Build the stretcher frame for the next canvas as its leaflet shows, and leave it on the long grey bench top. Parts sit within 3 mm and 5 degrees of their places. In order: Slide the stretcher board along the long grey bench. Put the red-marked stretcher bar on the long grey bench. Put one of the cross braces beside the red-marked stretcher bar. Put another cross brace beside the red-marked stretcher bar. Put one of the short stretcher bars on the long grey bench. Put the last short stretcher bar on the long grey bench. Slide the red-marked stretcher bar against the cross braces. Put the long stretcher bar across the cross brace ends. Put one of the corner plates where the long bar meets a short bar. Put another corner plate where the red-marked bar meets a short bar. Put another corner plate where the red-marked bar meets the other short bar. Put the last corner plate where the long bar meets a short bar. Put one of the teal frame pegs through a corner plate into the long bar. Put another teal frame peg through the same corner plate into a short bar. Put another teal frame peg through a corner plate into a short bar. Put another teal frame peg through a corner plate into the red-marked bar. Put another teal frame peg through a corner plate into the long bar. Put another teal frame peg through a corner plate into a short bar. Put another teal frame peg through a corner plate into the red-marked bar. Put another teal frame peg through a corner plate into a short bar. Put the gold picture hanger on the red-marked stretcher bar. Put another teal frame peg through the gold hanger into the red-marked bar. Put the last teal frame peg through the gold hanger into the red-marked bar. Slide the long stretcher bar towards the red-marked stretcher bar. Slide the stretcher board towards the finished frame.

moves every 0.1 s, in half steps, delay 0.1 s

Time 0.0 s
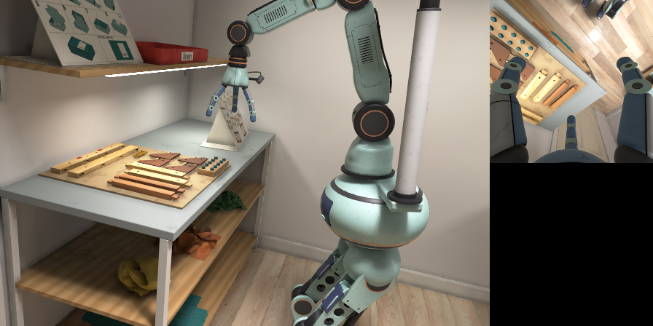C517 R496558567500600500494500400142t500418647i571541647m429541647e573459551

hold
R500504500
R502512499e500512500
R503524501e502526499
R503534501e502542499
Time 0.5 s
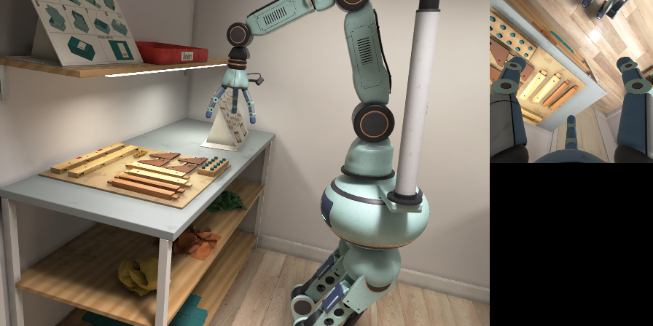C517 R496560567500600500494500400142t500418647i571541647m429541647e573460551

R503538501500500500500e504548498
R500544500e502550499
R497548499e500548500
R497548499e500546500
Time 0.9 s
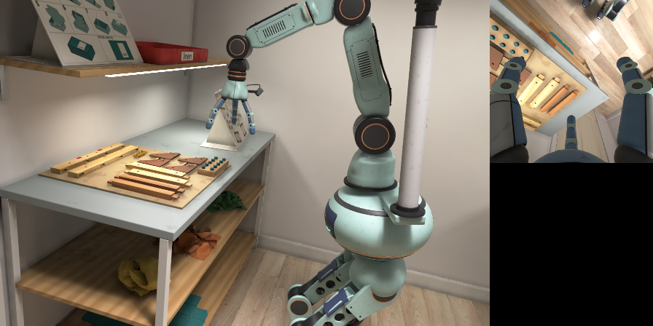C517 R496569567500600500494500400142t500418647i571541647m429541647e573469551

R500542500e502544499
R500538500e502542499
R498540501e500542500
R498538501e500540500
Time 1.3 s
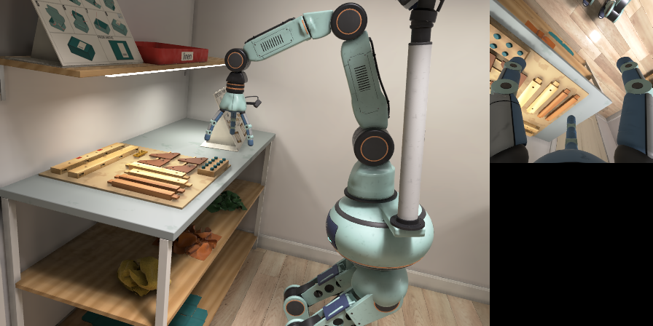C517 R496579567500600500494500400142t500418647i571541647m429541647e573479551

R500540500e500540500
R500542500e500540500
R499540498e500540500
R499540498e500540500
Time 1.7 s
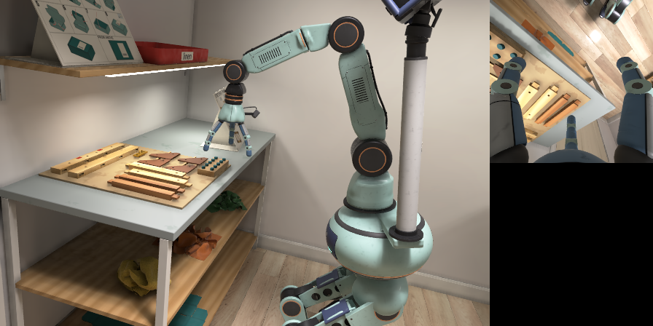C517 R496588567500600500494500400142t500418647i571541647m429541647e573488551

R498544501e497540499
R498540501e497540499
R500542500e499540498
R500542500e499540498
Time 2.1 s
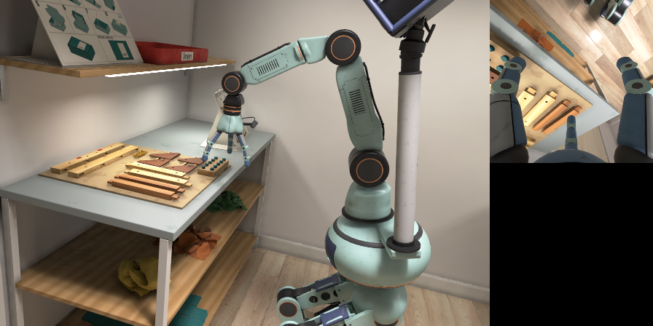C517 R496597567500600500494500400142t500418647i571541647m429541647e572497550

R500542500e499540498
R498540501e499540498
R498538501e501540497
R500538500e501540497
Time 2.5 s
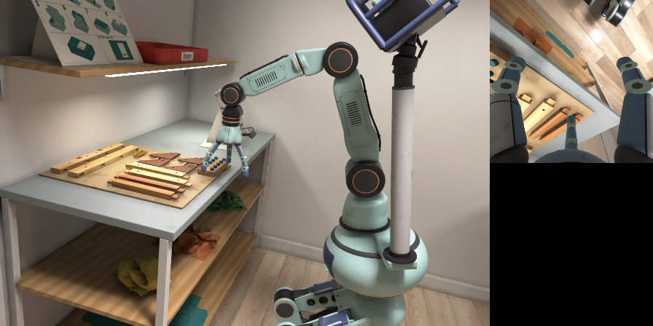C517 R496606567500600500494500400142t500418647i571541647m429541647e572506550

R502536499e504540498
R500528500e507538496
R500518500e505530497
R500508500e505514497
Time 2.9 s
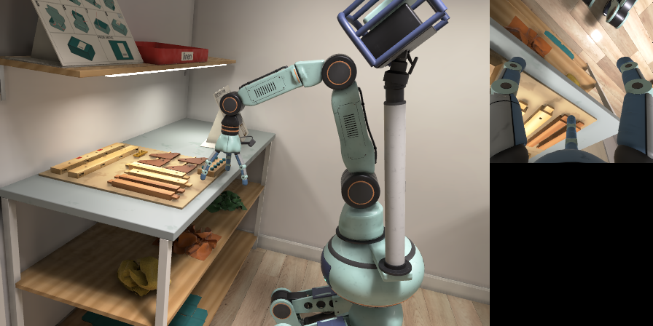C517 R496613567500600500494500400142t500418647i571541647m429541647e573515550

R500502500
hold
hold
R500502500
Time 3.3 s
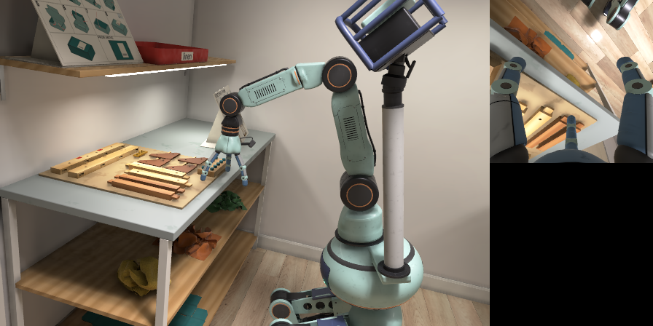C517 R496613567500600500494500400142t500418647i571541647m429541647e573517549

hold
B505499497
B516497490
B531495480
R494504501500500500500 B544492472
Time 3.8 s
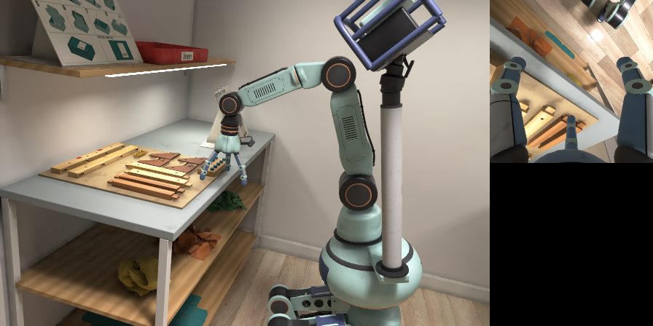C517 R494613569500600500493500400142t500418647i571541647m429541647e571516550

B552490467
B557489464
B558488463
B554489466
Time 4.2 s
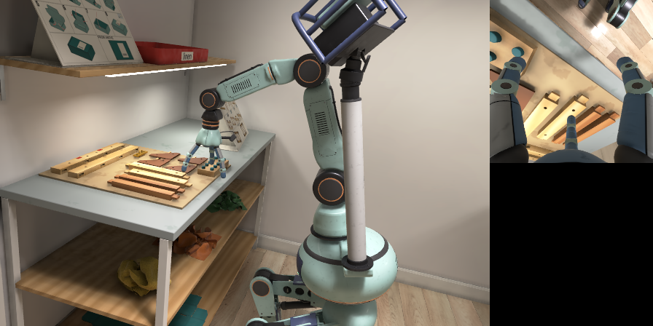C517 R475613585500600500483500401142t500418647i571541647m429541647e550516559

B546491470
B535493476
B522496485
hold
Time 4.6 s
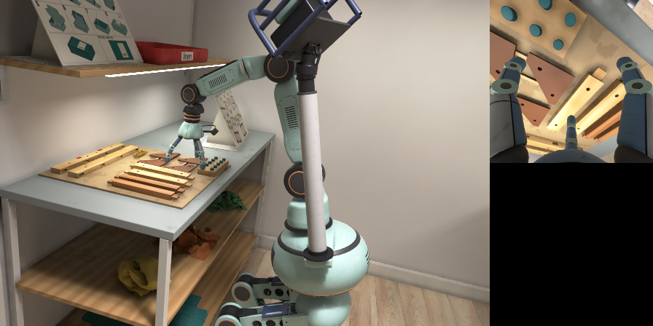C517 R458614602500600500474500403142t500418647i571541647m429541647e531516569

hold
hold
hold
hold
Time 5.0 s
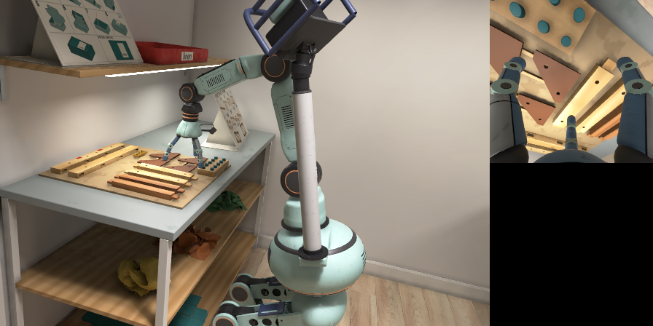C517 R458613603500600500473500404142t500418647i571541647m429541647e529516570

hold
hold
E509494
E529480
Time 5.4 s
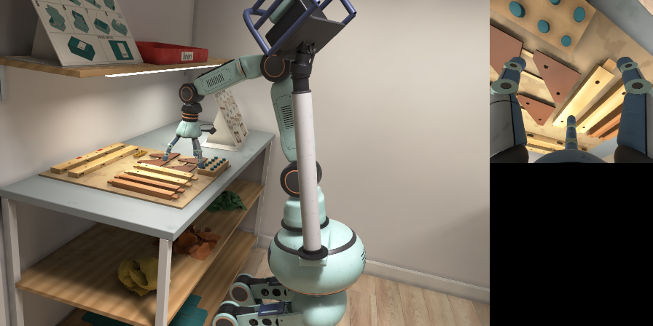C517 R457613603500600500473500404142t500418647i571541647m429541647e529516570

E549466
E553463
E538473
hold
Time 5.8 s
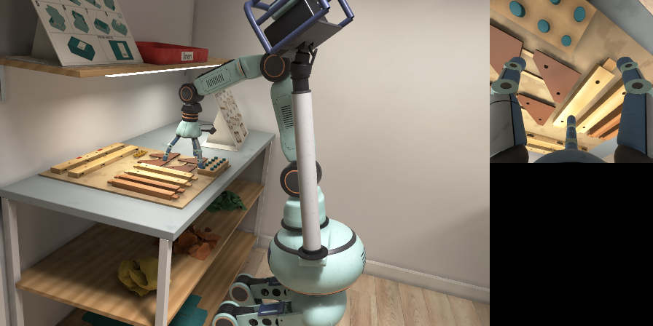C517 R457613603500600500473500404142t500418647i571541647m429541647e529516570

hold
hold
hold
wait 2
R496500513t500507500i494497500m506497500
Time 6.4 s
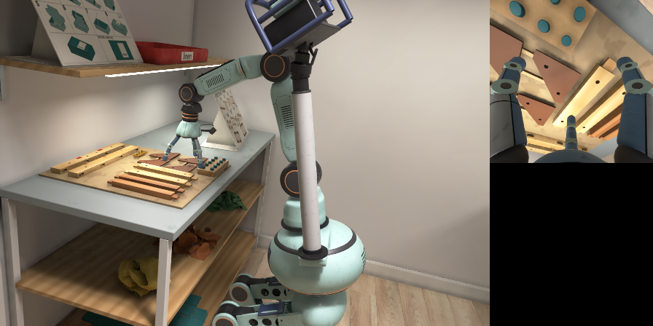C517 R457613603500600500473500404142t500418647i571541647m429541647e529516570

R491500530502500499500t500509502i496498502m504498502
R483500549t500514504i481489505m519489505
R477500568504500500500t500502499i497498499m503498499
R471502587506500499500t500498498i497498498m503498498
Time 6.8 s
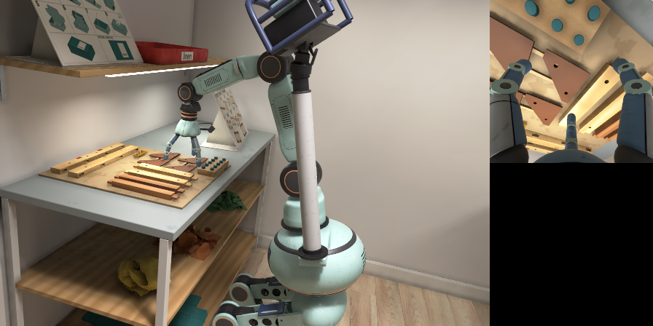C517 R455613610500600501473501404130t500428649i563537649m437537649e526518572

R467502598t500497497i505503496m495503496
R464502601506500499500t500501499i501500498m499501498
R465500603506500499500t500508501i491495501m509495501
R465500603506500499500t500520502i474485501m526485501
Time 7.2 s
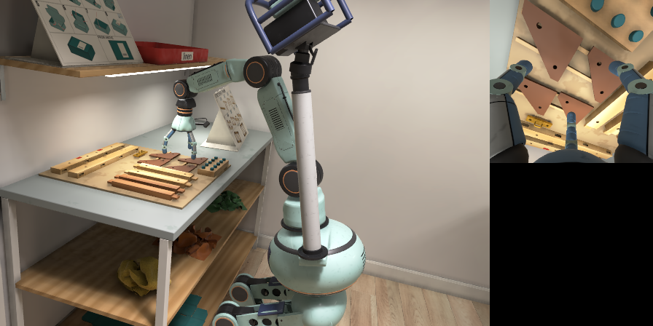C517 R448613630501600505473505404126t500428647i561535647m439535647e516525581

R465502603506500499500t500500499i502501500m498501500
R464502601506500499500t500493499
R464502601506500499500i514508498m486508498
R466504601506502499500
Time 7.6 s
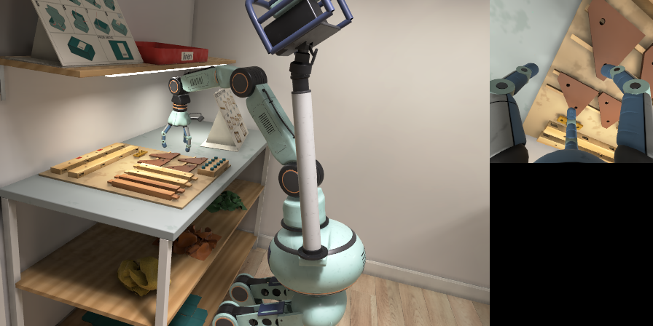C517 R441613653503600508473508404113t500433647i555532648m445532648e505537594

R466508596507502501500
R470514585507500501500
R475520569
R482524548
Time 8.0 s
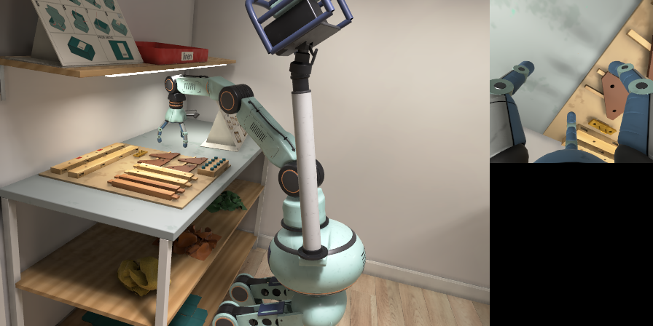C517 R434615674504599512473512405124t500430647i561535647m439535647e496556609

R489522526503500501500
R495514512
R498508505
R499506503
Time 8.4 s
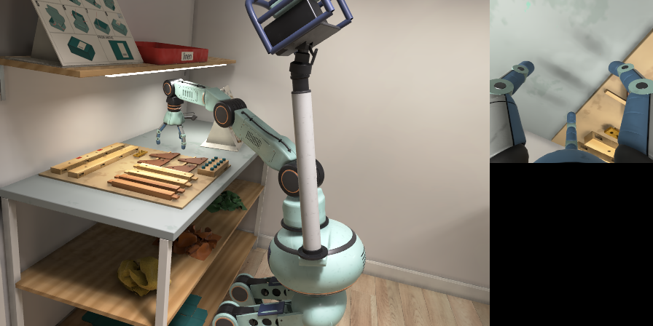C517 R432619681504599513473514405124t500430647i561535647m439535647e493568615

hold
hold
hold
R499512498
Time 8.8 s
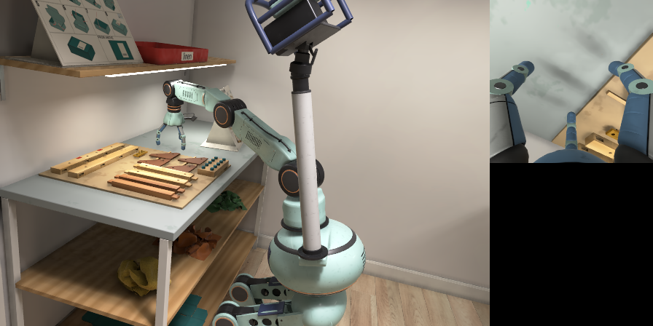C517 R431620681504599513473514405124t500430647i561535647m439535647e493568615

R498524496
R498528492
R498528487
R497518481
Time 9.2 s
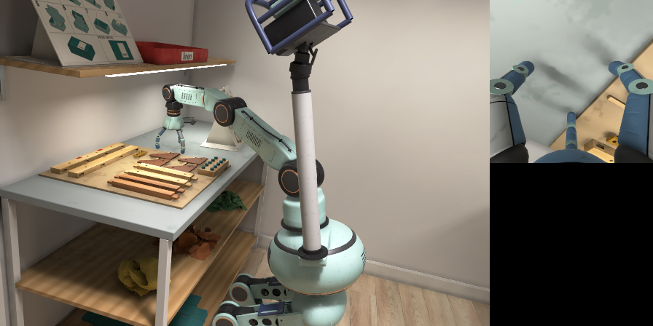C517 R431625680504599513473514405124t500430647i561535647m439535647e493567614

R497506472
R497506468
R496506466i500503500
R496506462i502507500m501504500
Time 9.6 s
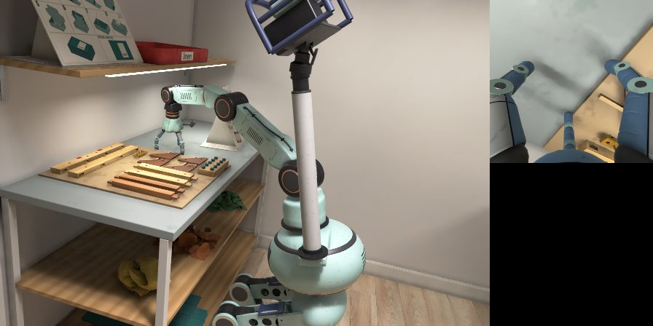C517 R431626675504599513472514405120t500430647i559527647m437528647e494561610

R494504458i504510500m502508500
R492504459i505514499m503512500
R496506466i505515499m502513500
R496506475i504515498m502513499
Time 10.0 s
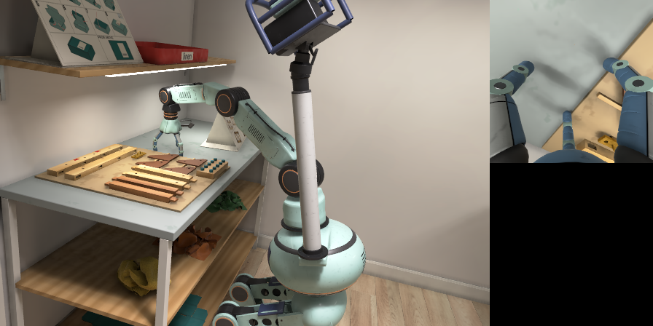C517 R430626669504599514473514405119t500430647i560526647m438526647e494556606

R496506479i505516498m502514499
Ri505516497m501514499
Ri504516497m501514499
Ri503516496m502514498
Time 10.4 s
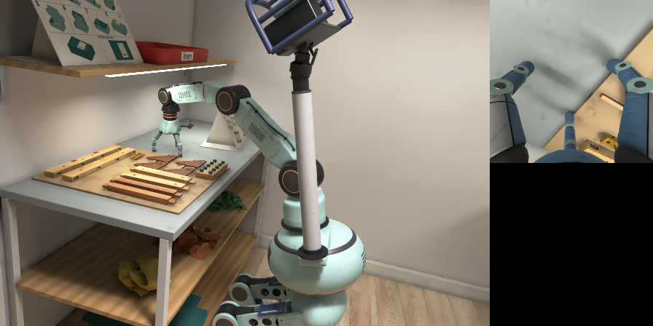C517 R430626667504599514473514405123t500430647i562531647m439531647e495554604

Ri502516497m502514498
Ri502515497m502513498
hold
Ri501511498
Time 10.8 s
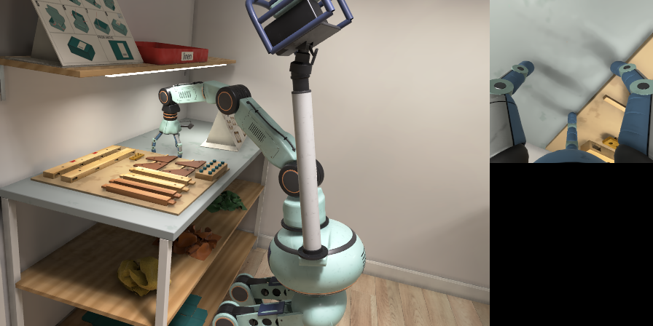C517 R430626667503599514473514405127t500430647i562538646m440538646e495553604

Rm501508499
Ri500508498m501507499
Ri500507499m501506500
Rm501505500
Ri499506500m501504500
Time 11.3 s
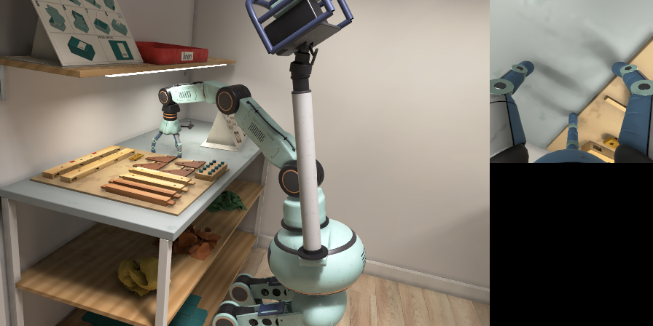C517 R430626666503599513473514405128t500430647i562539646m440539646e495553604

Ri499505500
R496504488i499504500m501503500
R496504475i498503500m501502500
R495506460i498503500m501502500
R496506444i499506499m502504499
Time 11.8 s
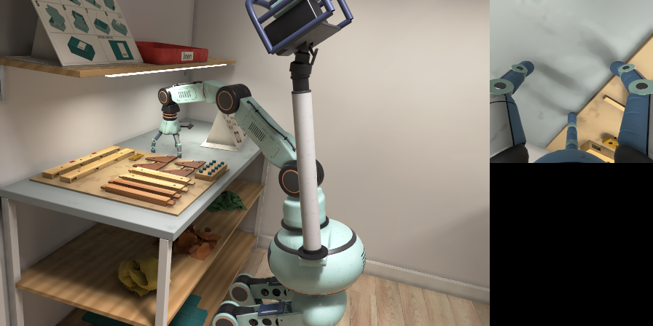C517 R430626665504599513473514405125t500430647i561535647m439535647e495552603

R494506431
R493506425i502513498m504512499
R495506429i501513498m503510499
R496506430i501513498m503511499
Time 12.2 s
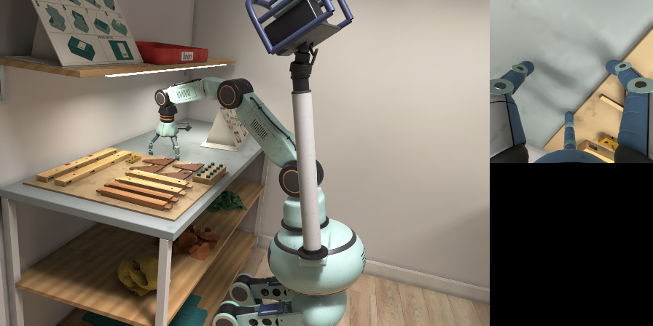C517 R429626653504599514473514405122t500430647i560531647m438531646e496546596

R496506430i501514498
R496506430i501514498m504512499
R496506430m504512500
R496506430i501513499
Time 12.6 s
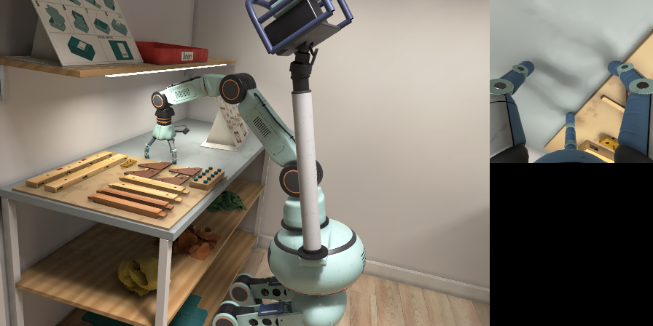C517 R429626640504599514473514405124t500430647i560534646m438533646e498541590

R496506430
R496506430m505510499
R495506429i501510499
R494506431
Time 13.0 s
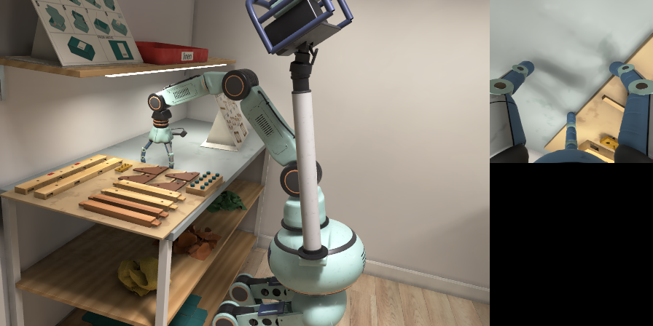C517 R428626627504599513472514405125t500430647i561537647m439535647e500537584

R494506431i500508498
R496506430
R496506430i499507498
R497506434i499507499
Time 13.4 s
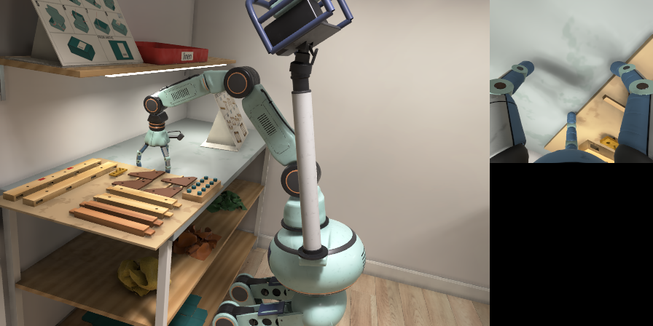C517 R427626614503599513472514405126t500430647i562537646m439536646e501534579

R497506441
R497506454i499506500m504509500
R496506471
Ri498505500
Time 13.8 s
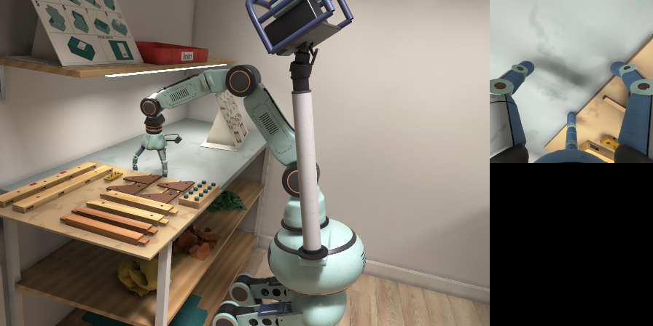C517 R426626604503599513472514405126t500430647i561537646m439536646e502532575

R499506489
Ri498504500m504508499
hold
hold
R500506496i498503500
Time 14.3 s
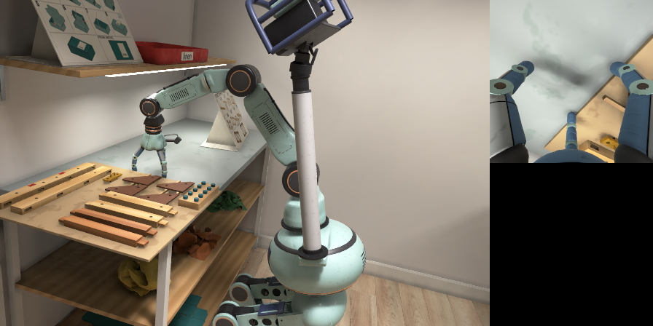C517 R426626602503599513472513405126t500430647i561537646m439536646e502532574

R502506504
R503500510i498502501
R503482510i498500501m504505500
R502462508502498499500i498499501m504503500
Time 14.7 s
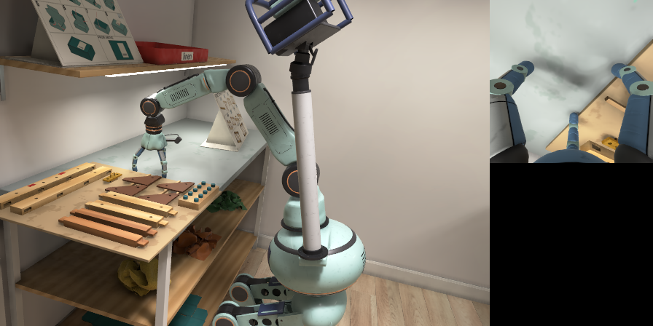C517 R427626603504599513472513405127t500430647i560540646m442542646e502532575

R500454504i501496500m499496500
R499460503i501495500m497493501
R501476502m496493501
R500486500
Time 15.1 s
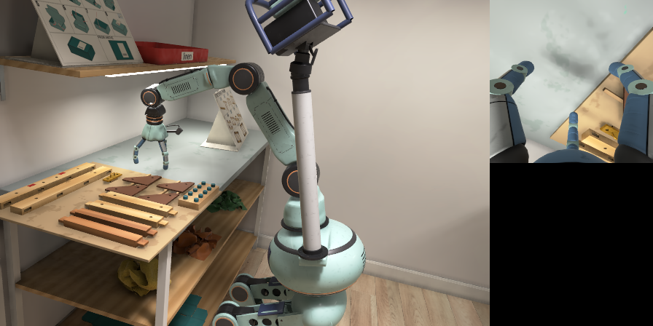C517 R427617604504599514473514405124t500430647i560536647m441538646e504530574

Ri501500500m499498500
R500496500
hold
hold
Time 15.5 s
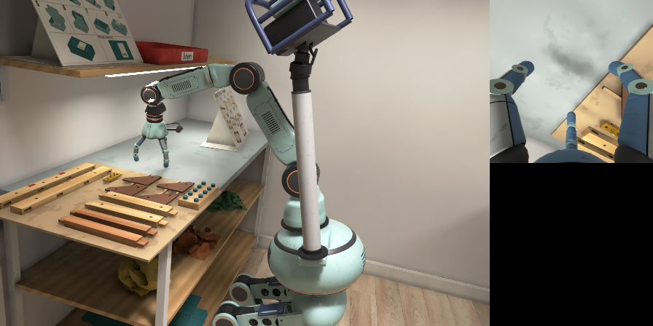C517 R427616604504599514473514405124t500430647i561535647m439535647e505530574

hold
R499492498
R499486498
R499490498
hold
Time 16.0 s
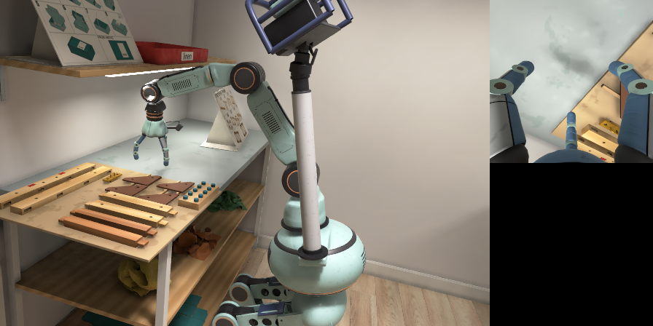C517 R427614604504599514473514405124t500430647i561535647m439535647e505530574

R500500500
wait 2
B499503500
B500507500
B500512500
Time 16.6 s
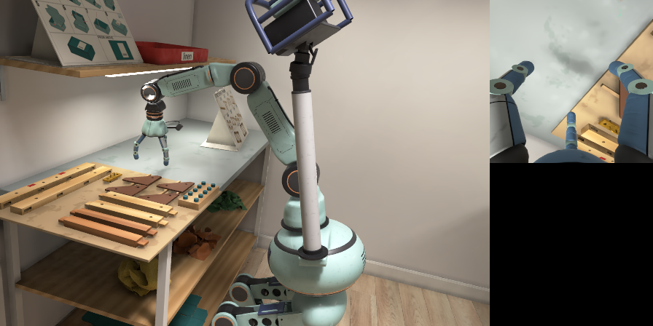C517 R427614604504599513473514405124t500430647i561535647m439535647e505529574

B501516500
B501521500
B501525500
B501528500
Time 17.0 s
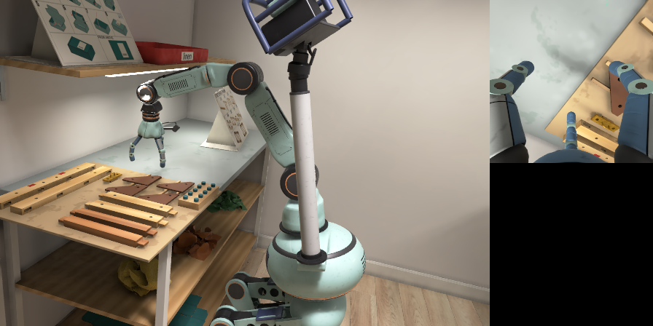C517 R425614596504599513473514405124t500430647i561535647m439535647e503529567

B501531500
B501534500
B501535500
B501536500
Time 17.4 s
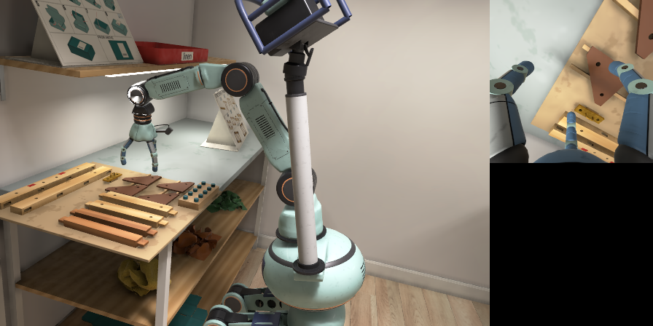C517 R421614583504599514473514405124t500430647i561535647m439535647e499529554

B501537500
B501537500
B502537500
B502535500
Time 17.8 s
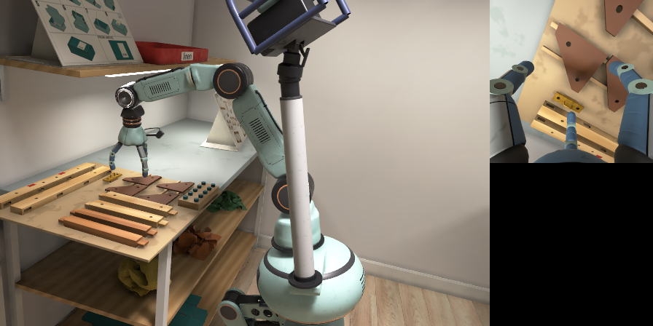C517 R416614567504599514473514405124t500430647i561535647m439535647e495529539

B501532500
B501529500
B501527500
B501524500
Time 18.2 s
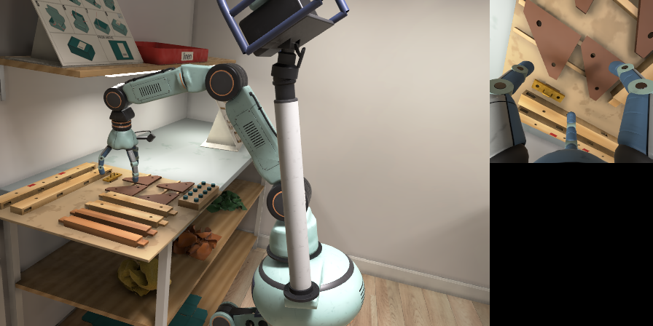C517 R412614554504599514473514405124t500430647i561535647m439535647e490529525

B500519500
B500514500
B500510500
B501506500
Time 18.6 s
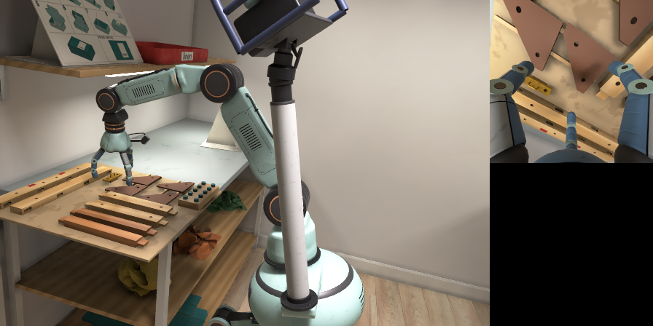C517 R410614546504599514473514405124t500430647i561535647m439535647e488529517

hold
hold
hold
hold
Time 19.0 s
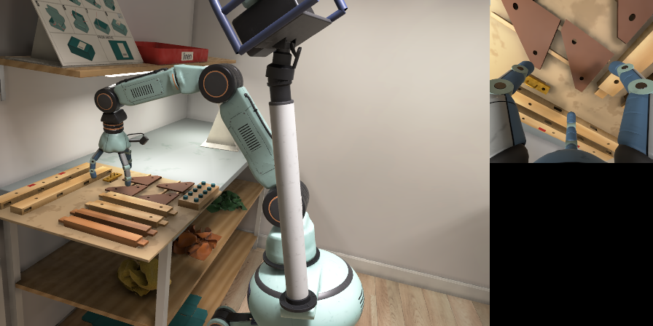C517 R409614546504599514473514405124t500430647i561535647m439535647e487529516

hold
R486500498499504503500t500512500i490494500m510494500
R471498497498510505500
R448500495498516510500i491494500m510494500
R428504492497524513500t500504500i490494500m510494500
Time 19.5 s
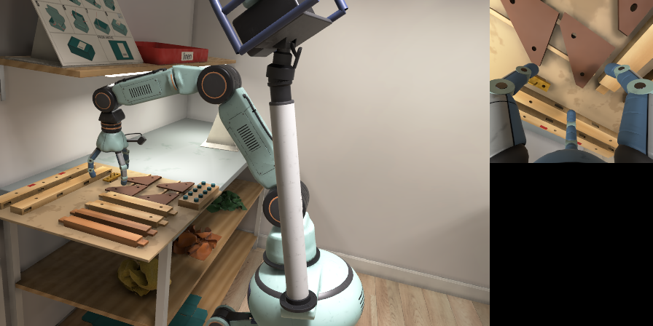C517 R406613545502599513469513406107t500439647i553531647m447531647e486531516

R410508490495530516500t500503500i490494500m510494500
R398508490492532520500t500505500i490495500m510494500
R393502490492534520500t500508500i496498500m504498500
R396496490492534520500t500509500i496498500m504498500
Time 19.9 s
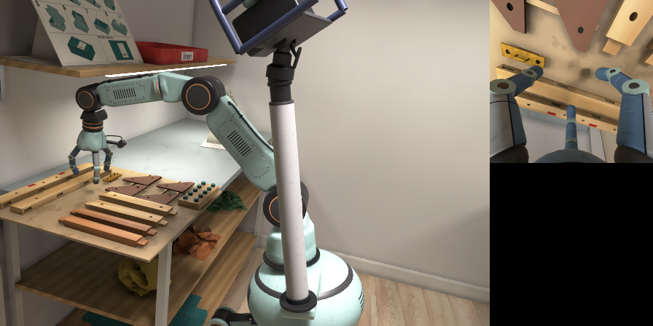C517 R387615543494599510449505414086t500444647i542524647m458524647e474541517

R408496491491530518500t500508500i497498500
R422498493492524515500t500500499i496497499m505498499
R444498495495516512500t500503499i491495499m509495499
R462500497497510508500i498499500m502499500
